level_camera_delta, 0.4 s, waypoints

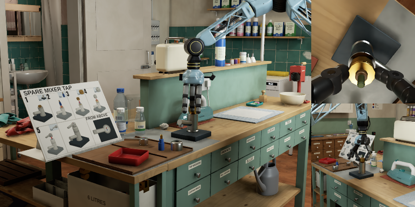R 176 333 1857, 0 100 0, -15 0 -99, 34, tips 0 -32 175, 30 95 176, 0 25 178, -30 96 176. Camera 482, 0 17 99, 100 0 0

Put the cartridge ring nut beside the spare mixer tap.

R502499501501416499485t500521493i500500500m500469487r500500500
